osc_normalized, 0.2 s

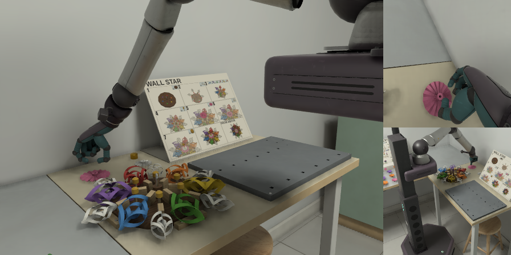R 691 243 23, 0 0 -100, 76 65 0, 15, tips 17 26 106, 17 69 108, 6 43 74, -10 40 66, -22 39 60. Base. Camera -164 572 339, 75 -62 -24, -65 -76 -3

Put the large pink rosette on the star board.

[0.001, 0.000, -0.052, 0.000, 0.000, 0.000, 0.68, 0.000, 0.000, 0.000, 0.000, 0.000, 0.000, 0.000, 0.000, 0.000, 0.000, 0.000, 0.000, 0.000, 0.000, 0.000, 0.000, 0.000, 0.000]
